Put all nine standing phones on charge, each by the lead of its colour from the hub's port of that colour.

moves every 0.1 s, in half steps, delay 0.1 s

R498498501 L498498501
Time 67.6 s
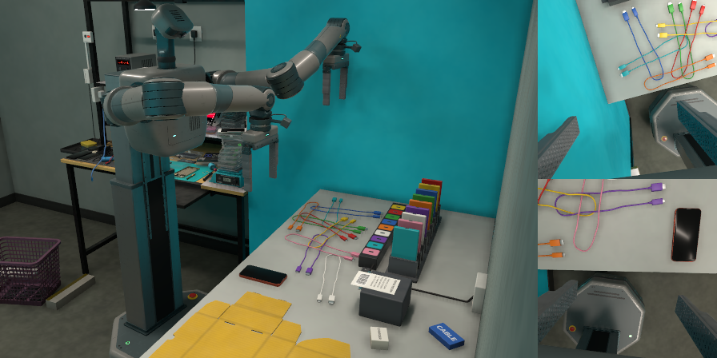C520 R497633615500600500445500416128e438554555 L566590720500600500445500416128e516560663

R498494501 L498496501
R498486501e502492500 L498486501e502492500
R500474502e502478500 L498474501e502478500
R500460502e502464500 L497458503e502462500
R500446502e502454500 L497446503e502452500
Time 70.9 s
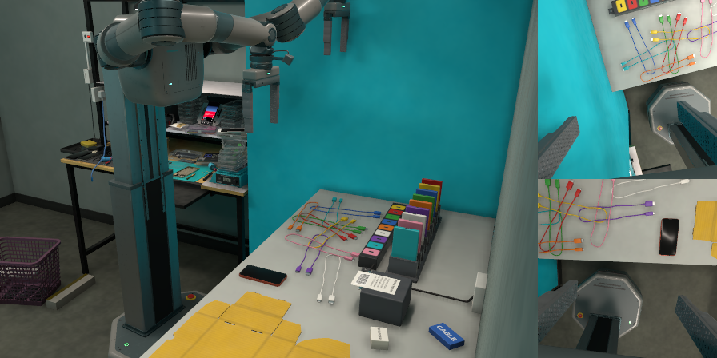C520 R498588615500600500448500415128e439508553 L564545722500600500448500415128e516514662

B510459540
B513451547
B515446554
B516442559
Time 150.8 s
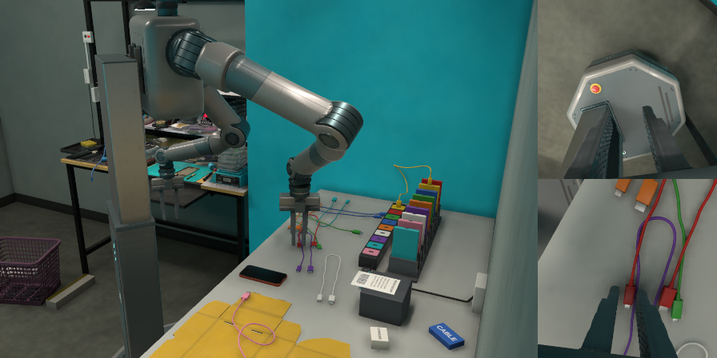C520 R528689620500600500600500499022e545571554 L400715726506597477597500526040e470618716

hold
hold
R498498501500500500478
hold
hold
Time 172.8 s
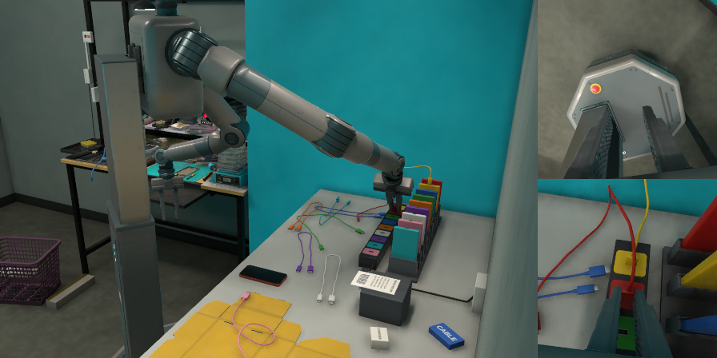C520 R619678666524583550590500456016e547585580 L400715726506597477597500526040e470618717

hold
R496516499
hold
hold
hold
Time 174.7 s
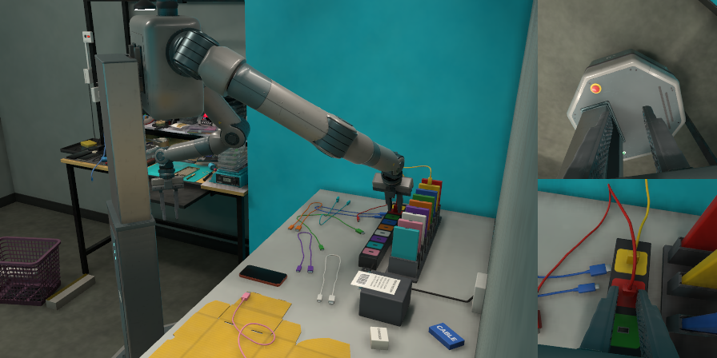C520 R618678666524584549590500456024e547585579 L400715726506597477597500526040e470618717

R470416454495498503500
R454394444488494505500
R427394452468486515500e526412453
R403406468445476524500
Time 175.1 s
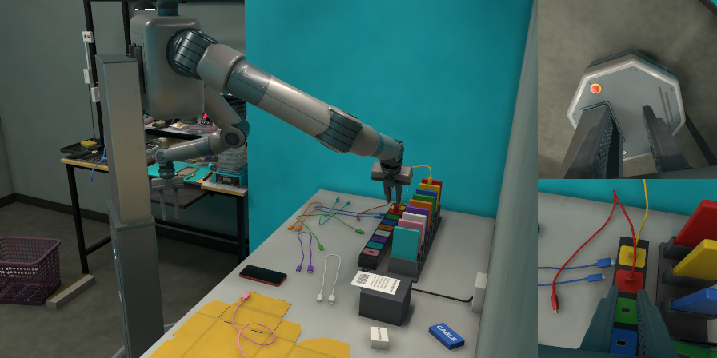C520 R613664659522586546590500457024e548577567 L400715726506597477597500526040e470618717

R376422485430466526500
R358432493422458525500
R355430488421456520500
R364422482424458517500e536436609
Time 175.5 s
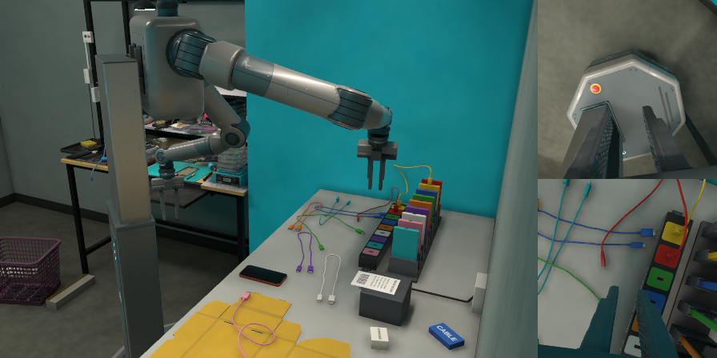C520 R593652656504599513597499476024e554563571 L400715726506597477597500526040e470618717

R392424480436466511500e528442599
R422436483451476507500
R453460489470486505500
hold
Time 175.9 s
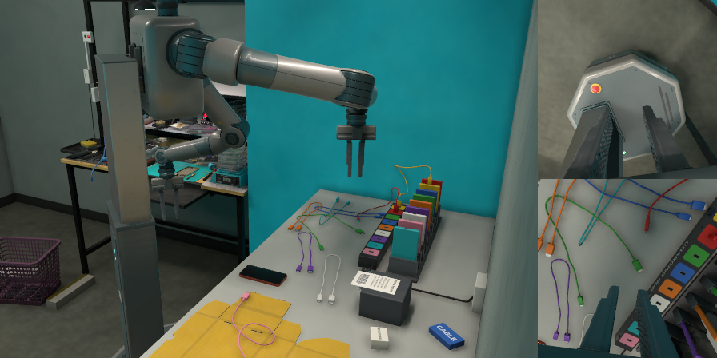C520 R576641653500598479600499494024e559554586 L400715726506597477597500526040e470618717

R490492498493498502500
hold
hold
hold
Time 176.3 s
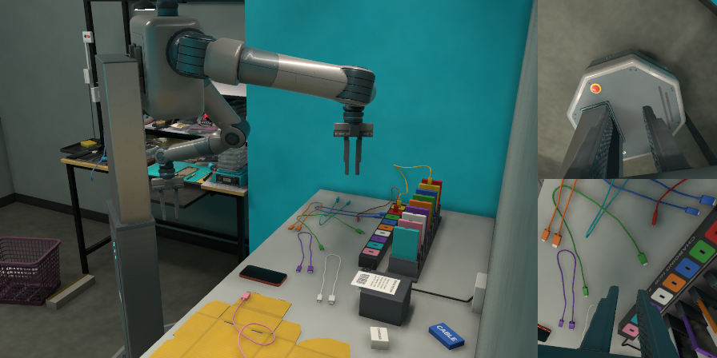C520 R574639653499597474600500496024e560552589 L400715726506597477597500526040e470618717

B503503500
R498498500 B513511500
B525521500
B535528499
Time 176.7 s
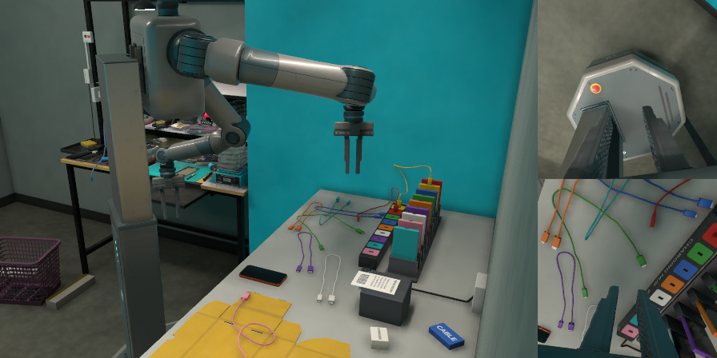C520 R576639655499597475600500496024e561552592 L401714729506597478597500526040e471618719

B537530500
B533527500
B523519500
B510508500
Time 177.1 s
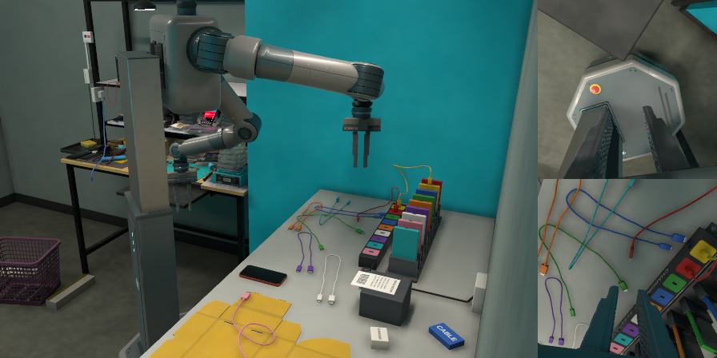C520 R586640676498596473600501496024e570552609 L412716749505597477597501526040e480618737

hold
hold
hold
hold
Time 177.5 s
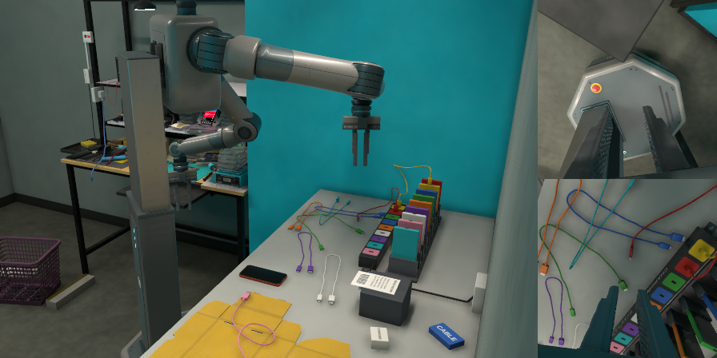C520 R585639673499597475600500495024e571552611 L411715748506597478597500526040e481618739

hold
hold
hold
hold
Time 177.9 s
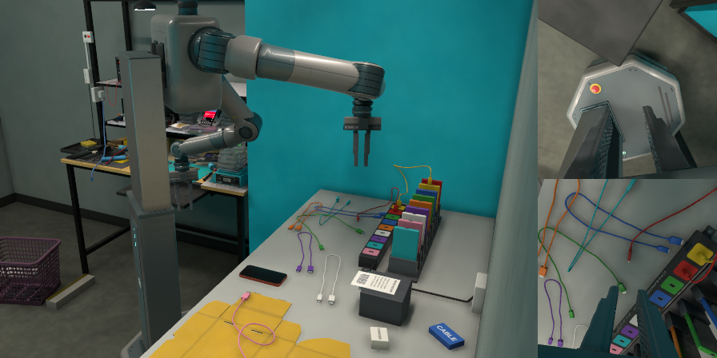C520 R586640676498597474600500496024e571552612 L412715749506597477597500526040e481618739

hold
hold
hold
hold
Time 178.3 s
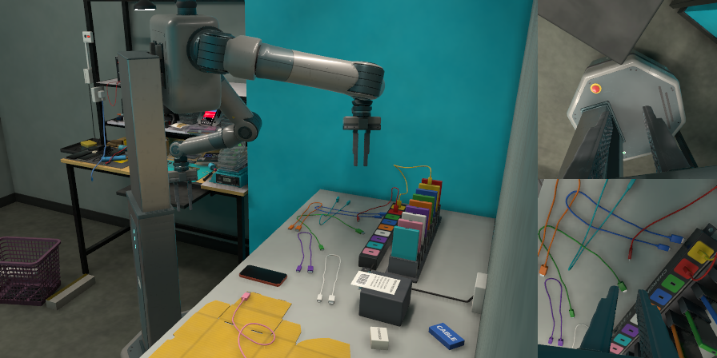C520 R586639675499597474600500496024e571552612 L411715749506597477597500526040e481618739

R498522500
R497550497
R497592497
R498620500
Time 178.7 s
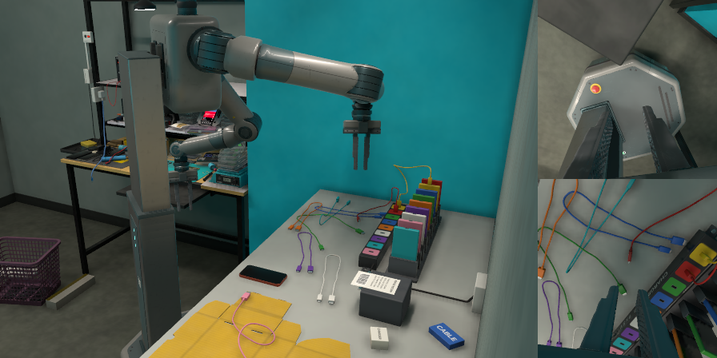C520 R586644675498597474600500496024e571554612 L411715749506597477597500526040e481618739

R498638500
R498638500e478574534
R496616499e480560530
R498584501
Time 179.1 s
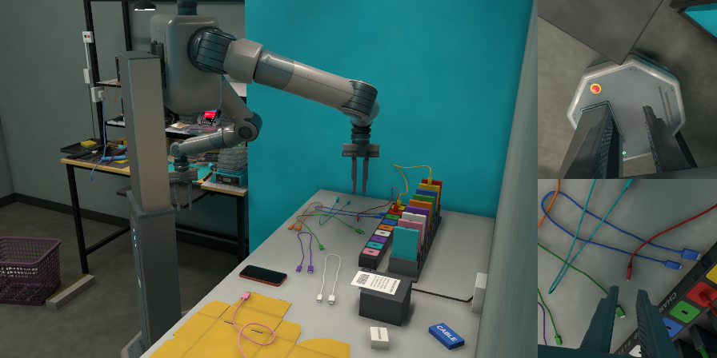C520 R586667675498596474600501495024e568567616 L411715749506597477597500526040e481618739

R498548500
hold
R498506500
R498500500
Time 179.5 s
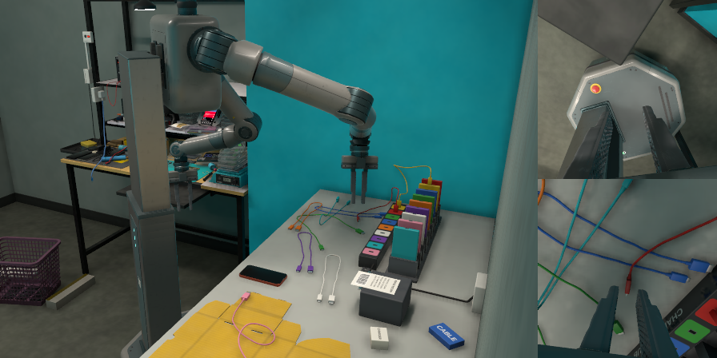C520 R586676675498597474600500496024e566572619 L411715749506597477597500526040e481618739

hold
hold
R498514493500498500500
R499534485
R499556479500496500500
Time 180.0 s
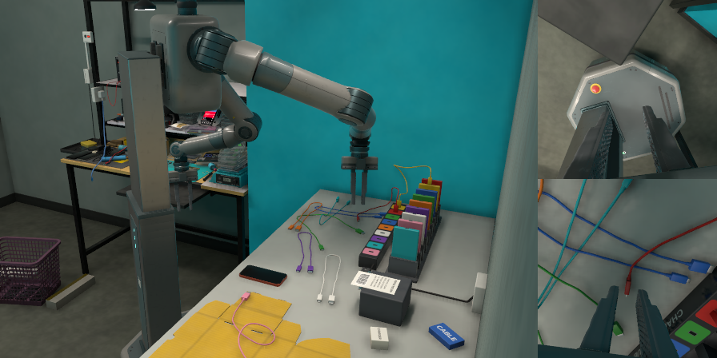C520 R586677674499597474600500496024e565573619 L411715749506597477597500526040e481618739

R499566479
R497560485
R498548491500498498500
R497528497
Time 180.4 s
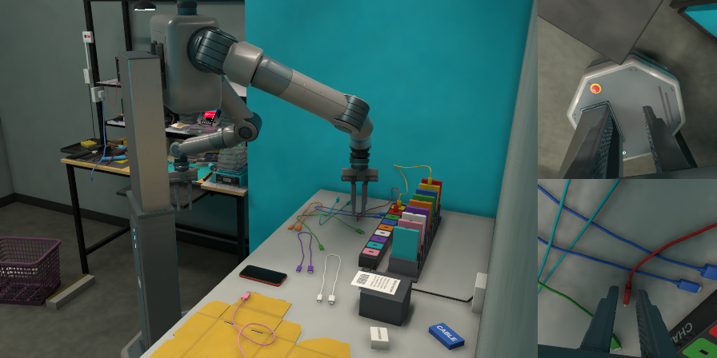C520 R586688671499597474600501498024e563578620 L411715749506597477597500526040e481618739

hold
hold
R498500500
hold
hold
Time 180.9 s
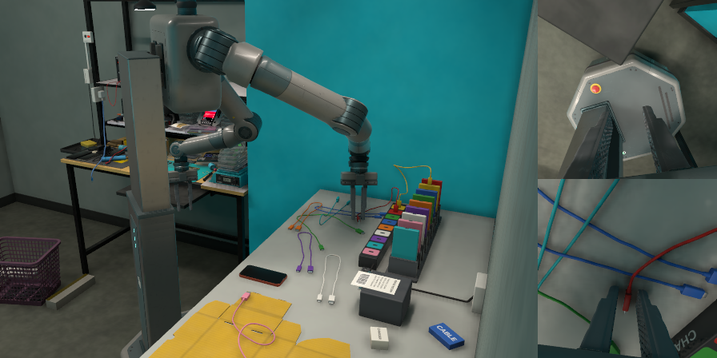C520 R586690671500597474600500498024e562580620 L411715749506597477597500526040e481618739

R498500500500500500476
hold
hold
hold
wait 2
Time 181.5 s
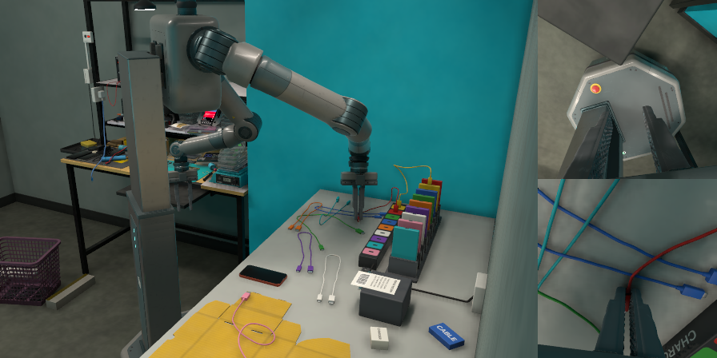C520 R586690671500597474600500498007e562580620 L411715749506597477597500526040e481618739

R492480492502502500500
R482464481504504501500
R456468450508516500500e507476417
R427486419513526499500e497484382
R408492394504524501500
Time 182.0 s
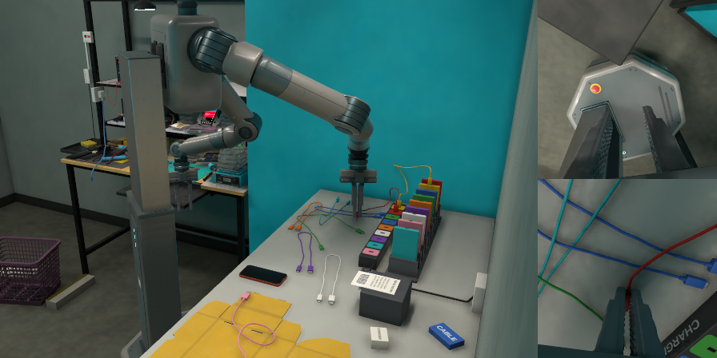C520 R583687669499597476600500495007e563578614 L411715749506597477597500526040e481618739

R407490389493516502500
R433506420489506504500
R463528456
R485530486
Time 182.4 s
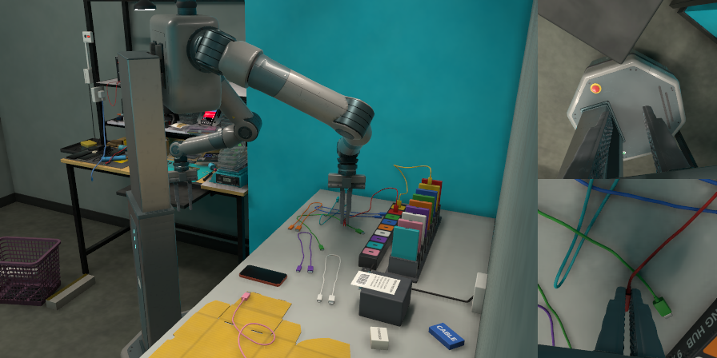C520 R569686651497597477599500484007e561576595 L411715749506597478597500526040e481618739

hold
hold
hold
hold
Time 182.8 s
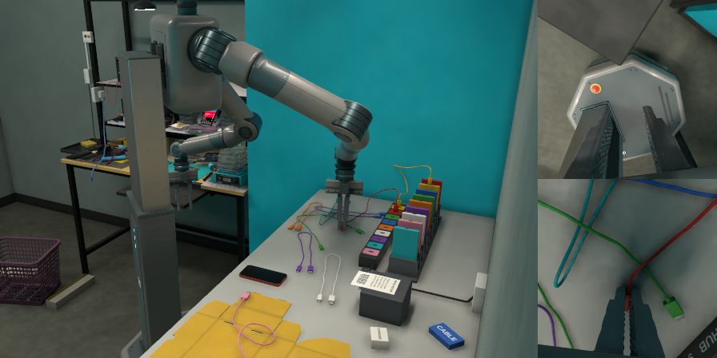C520 R568690650496597475599500484007e560579596 L411715749506597477597500526040e481618739

R498498500500500500510
R498500500500500500506
hold
hold
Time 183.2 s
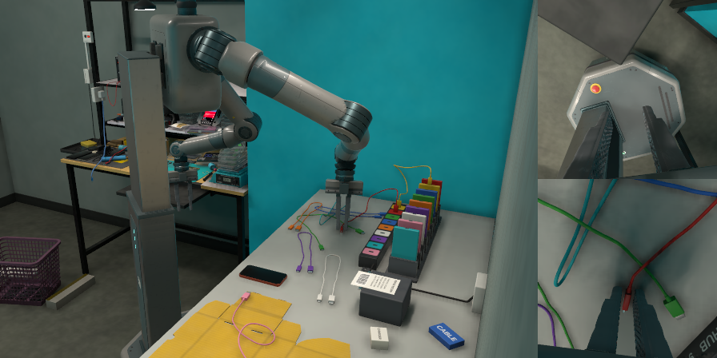C520 R568690649496597475599500484013e560579596 L411715749506597477597500526040e481618739

R498496500492500500500
R498492500479500503500
R498490500466500506500
R498490500455500508500
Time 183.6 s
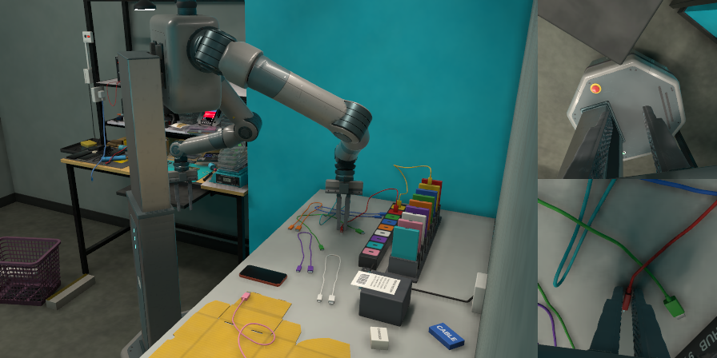C520 R568690649495595471599500484013e560579598 L411715749506597477597500526040e481618739

R498492500449500508500
R496492499445500507500
R497492497445500507500
R497492497445498507500
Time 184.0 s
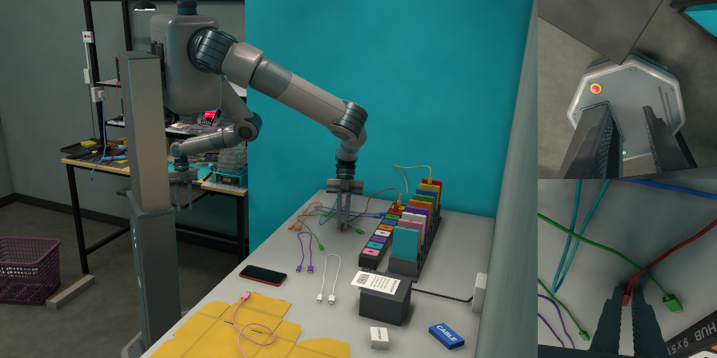C520 R568689649491583446599501484013e560583618 L411715749506597477597500526040e481618739

R497494495449498506500
R497498497455498506500
R497500497466500504500
hold
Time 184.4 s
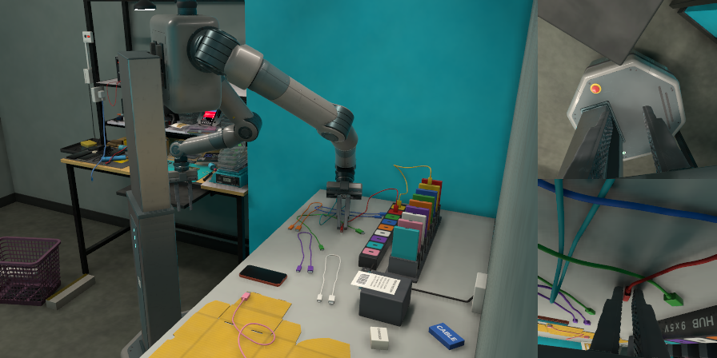C520 R568689648487563423599501484013e554591639 L411715749506597477597500526040e481618739

hold
hold
hold
hold
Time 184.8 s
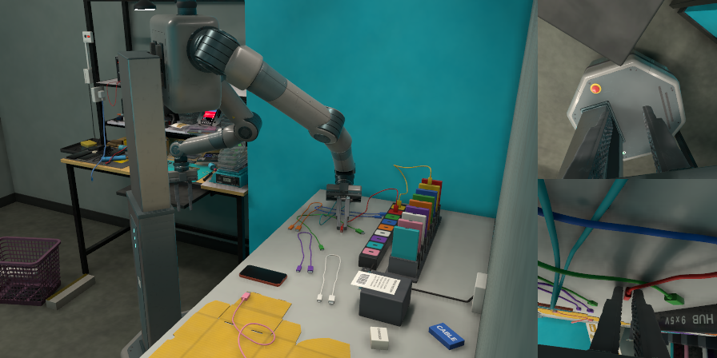C520 R567689648487556418599500484013e550594646 L411715749506597477597500526040e481618739

R499500498500500500487
hold
hold
hold
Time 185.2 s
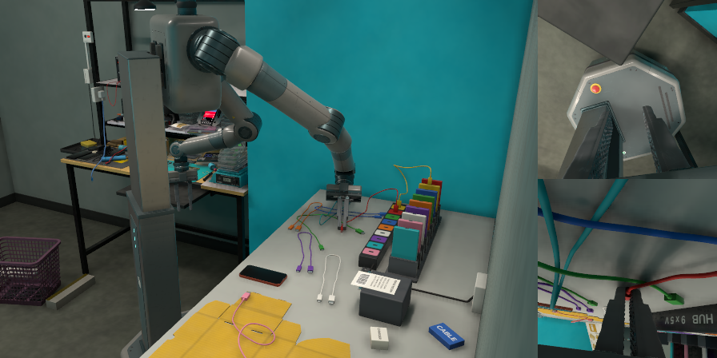C520 R568689648487555418599500484007e549594647 L411715749506597477597500526040e481618739

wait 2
R497476497
R498446500502502499500e536458472
R505406503511510496500e564420446
R510380509522524495500e580390424
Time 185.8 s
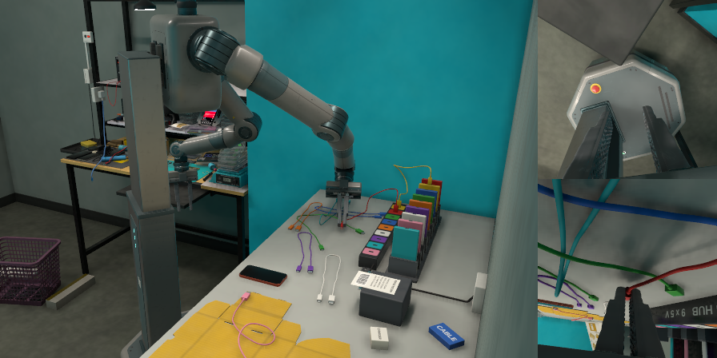C520 R567684649487556418599500484007e552592644 L411715749506597477597500526040e481618739

R517370514535542490500e581376394
R525370523549556485500
R532378530555566478500
R539384534556570472500
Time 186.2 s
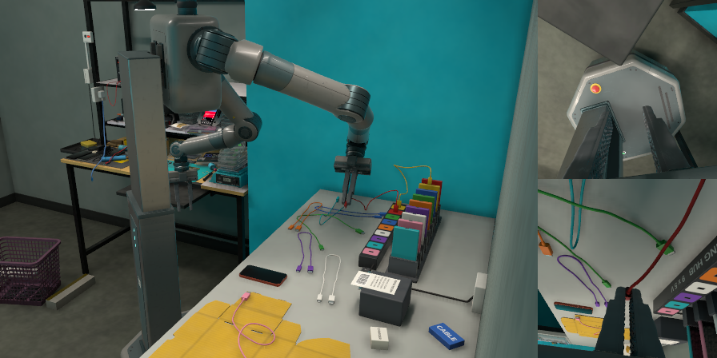C520 R571663652475573437592499462007e565572627 L411715749506597477597500526040e481618739

R545390537553572466500
R552392541551572461500
R564394544546572455500
R575394547538572452500
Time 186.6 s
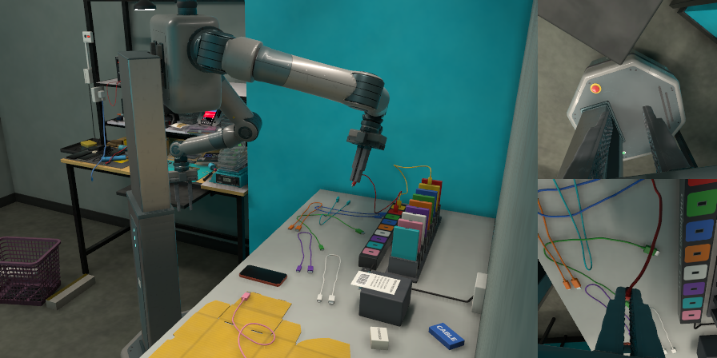C520 R579645658474593474569499427007e569558602 L411715749506597477597500526040e481618739

R592394553532572450500
R605396558527572449500
R622404564519572447500
R637412564513574446500
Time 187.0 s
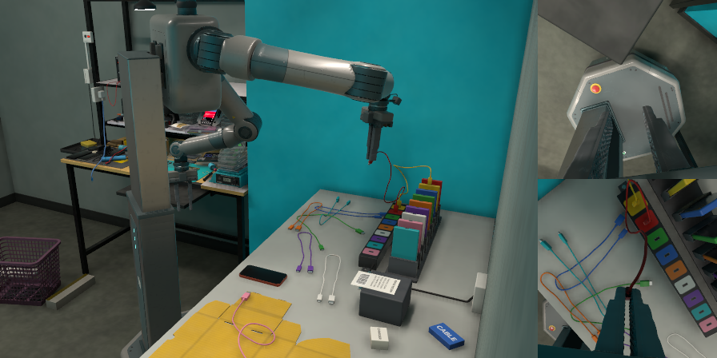C520 R595628667498600499532499405007e567549589 L411715749506597477597500526040e481618739

R651430557505574444500
R662446545500574440500e520484587
R668470530494572439500e520492607
R667494515489570442500e515506625
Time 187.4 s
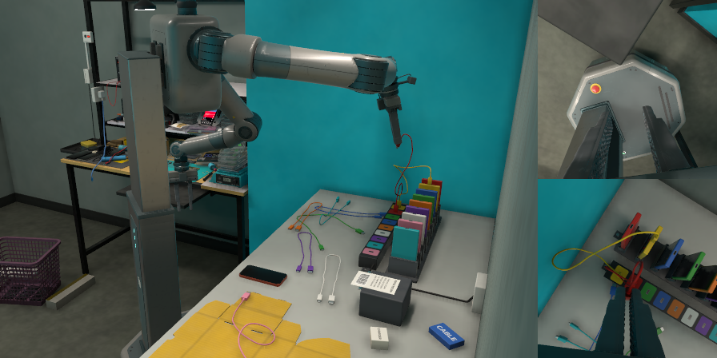C520 R621617676528596496489499401007e570545598 L411715749506597477597500526040e481618739

R648538500487556452500
R622580490488540464500
R582614485491522477500
R547628484
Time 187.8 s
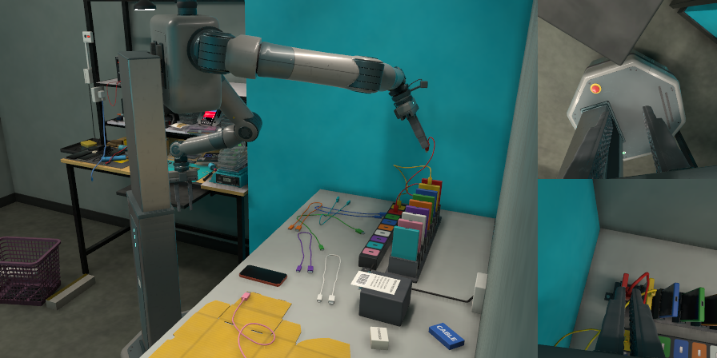C520 R646624676547585478458500409007e572549617 L411715749506597477597500526040e481618739

R520616486e484564541
R507590489
R499554496
hold
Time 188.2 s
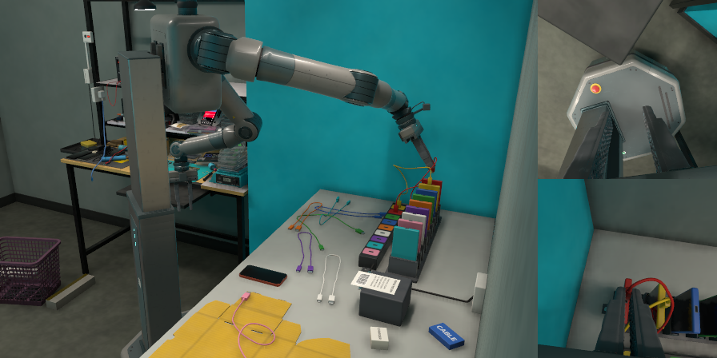C520 R651642675550583476456500410007e569559625 L411715749506597477597500526040e481618739

hold
hold
hold
hold
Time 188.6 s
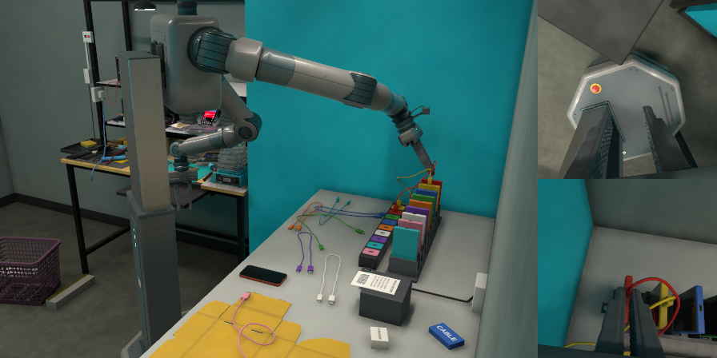C520 R650644675550583476456500410007e569561625 L411715749506597477597500526040e481618739

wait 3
R499500498
R501506496
R503510497
R500514498
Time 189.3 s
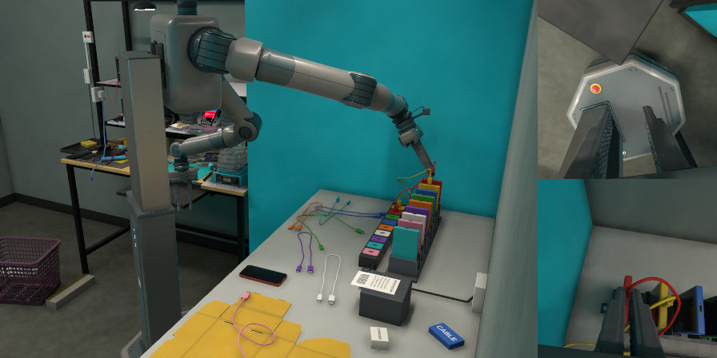C520 R651645674550583476456500410007e569561626 L411715749506597477597500526040e481618739

R498514500
R498516500
R498520500
R496526499
